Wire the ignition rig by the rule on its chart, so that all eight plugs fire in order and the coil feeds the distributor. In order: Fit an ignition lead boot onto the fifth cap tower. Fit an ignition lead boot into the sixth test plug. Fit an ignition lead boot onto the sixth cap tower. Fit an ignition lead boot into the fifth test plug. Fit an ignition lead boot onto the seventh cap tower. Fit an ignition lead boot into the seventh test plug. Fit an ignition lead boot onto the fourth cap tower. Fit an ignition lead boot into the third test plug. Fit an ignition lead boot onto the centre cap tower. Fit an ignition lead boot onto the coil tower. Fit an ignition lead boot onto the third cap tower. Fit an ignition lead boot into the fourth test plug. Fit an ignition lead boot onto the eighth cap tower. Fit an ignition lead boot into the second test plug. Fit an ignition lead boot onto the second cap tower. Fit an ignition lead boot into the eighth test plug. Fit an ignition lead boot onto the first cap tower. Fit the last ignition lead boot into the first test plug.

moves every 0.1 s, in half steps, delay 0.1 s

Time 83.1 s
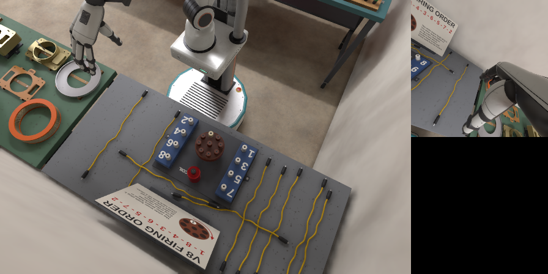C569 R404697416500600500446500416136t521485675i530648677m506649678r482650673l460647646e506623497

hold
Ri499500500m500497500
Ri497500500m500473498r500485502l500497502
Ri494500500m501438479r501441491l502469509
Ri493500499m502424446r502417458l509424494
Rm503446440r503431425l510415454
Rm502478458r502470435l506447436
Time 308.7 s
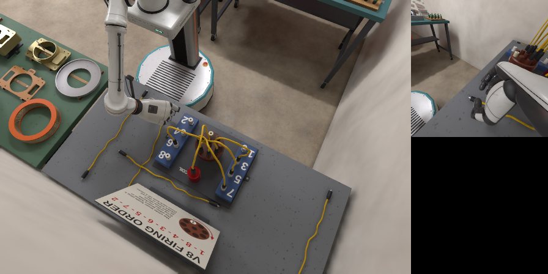C569 R454770399509590543598500480013t524542655i524592656m509561605r486557594l469555585e423664463

R502498504501500499500
R500498503
hold
hold
hold
R499508501500502500500
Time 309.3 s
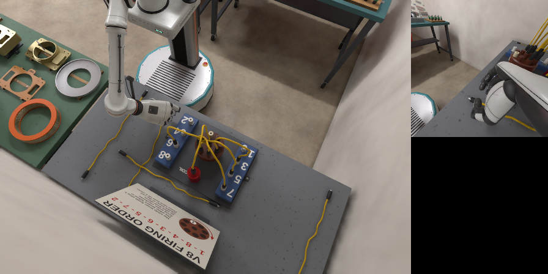C569 R454770399509590544598500480013t524542655i524592656m509561605r486557594l469555585e423664463

R496520502500504500500
R494536503500506500500
R494542503500506500500
R494540503499506501500
R496530502
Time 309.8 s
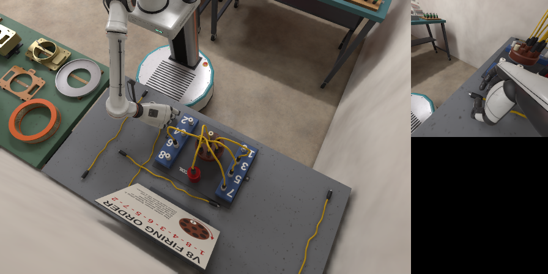C569 R453779399511589544597500476013t524542655i524592656m509561605r486557594l469555585e422668462

R499520501
R500516503
hold
Rt499503501i500498501
Rt499505501i500497501
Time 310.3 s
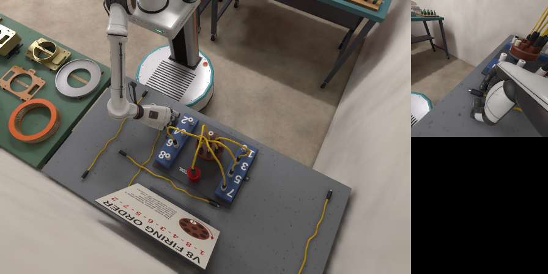C569 R453783399511590543597500475013t525542654i525591655m509561605r486557594l469555585e421670461

Ri500497501
R500506506501500499500i500496501
Ri500496501
Rt498502500i500496501
Rt498502501i500496501
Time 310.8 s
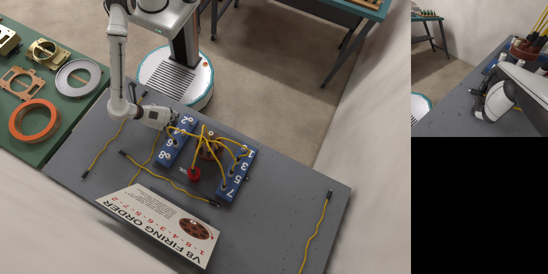C569 R453783399511590543597500475005t526547654i525585656m509561605r486557594l469555585e421670461

Rt498503501i500496501
R500506506t499503501i501496501
Rt499501499i500498499
Rt499507496i501493496m500500497r500500497l501501497
Rt500513494i502488493m500500495r500500496l501501496
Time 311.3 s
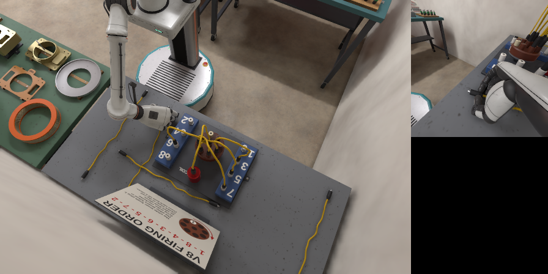C569 R453783399511590543597500475002t526548654i526582656m509561605r486557594l469555585e421670461

Rt501515494i503487493r500500496
Ri503487494m500500495r500500496l501501496
Rm500500496r500500496
Rm500500496r500501496l501501497
Ri501486493m500500496r500501496l500501497
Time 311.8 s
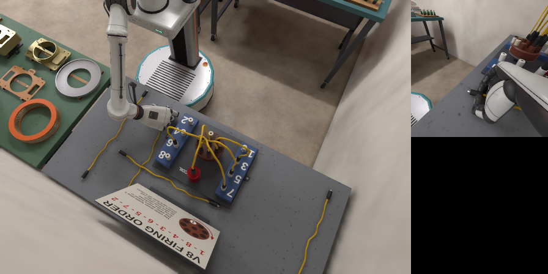C569 R453783399511590543597500475000t526550653i528581655m509562597r486557586l470557578e421670461

Rm500500496r500501496l500501497
R500502506m500500496r499501496l500501497
R500500506m500501496r499501497l500501497
hold
R502500504m500502498r500502498l500501498
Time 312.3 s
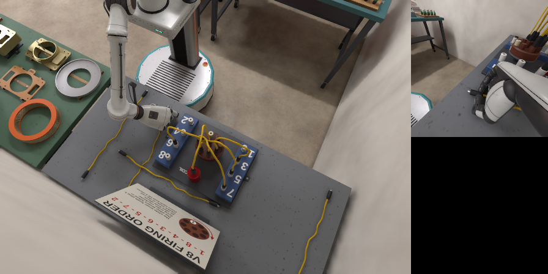C569 R453783399511590543597500475000t525550653i526580655m509563590r486559581l469559573e421670461

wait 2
R500486503
R502470504499502499500
R506448503492514490500t501512495i502488494r499501499
R513436506488524478500t501508497i501492496m500501499
R532434516484528458500t501506498i501494497
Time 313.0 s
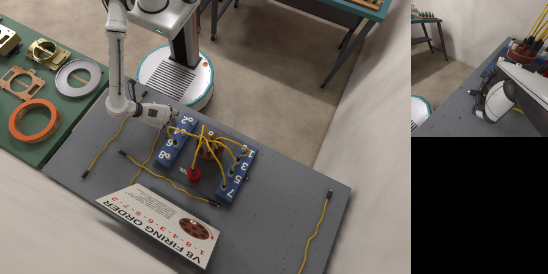C569 R454777399516590541596497471001t525550653i526580655m509564589r486560580l469560572e421664463

R551436522482528440500r500501499
R558428520477518427500t501508497i501492496m500499500
R554414512470506424500t502510496i502491495r500501500
R538408505460498425500t501511495i502489495
R523408505451498429500t502514494i503487493
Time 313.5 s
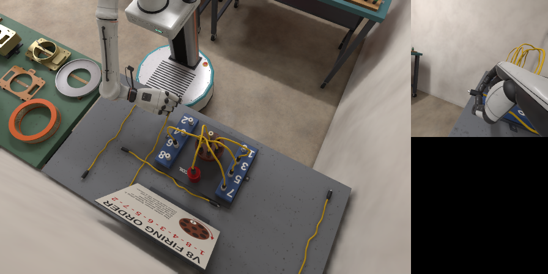C569 R471753401571569513568437463001t525550654i526581656m509564588r486561579l469560572e415656468

R505416507443504438500i503486493
R493424507437508448500t502516494i503485493
R483424504431518456500
R476418500429528465500
R470406497435538476500
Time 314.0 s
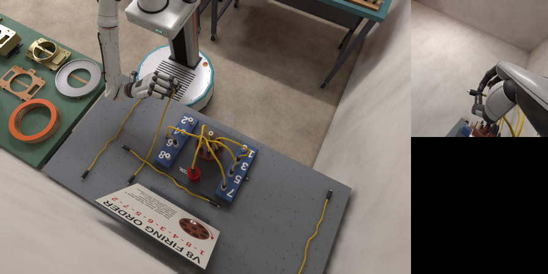C569 R471728399593527474530405510000t526550655i528580656m509564588r486561579l469560572e413658468

R466390496451544482500
R463378496467548489500
R465376500483548492500
R469382504494546495500
R475398510500544497500
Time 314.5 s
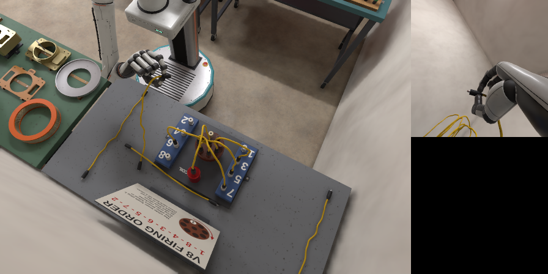C569 R460696395572503431531409528000t526550655i528580657m509564588r486561579l469560572e415634486

R479412514504542498500
R489418512507544498500
R502422507507546498500
R513426504507548498500
R531432499508548497500t503516492
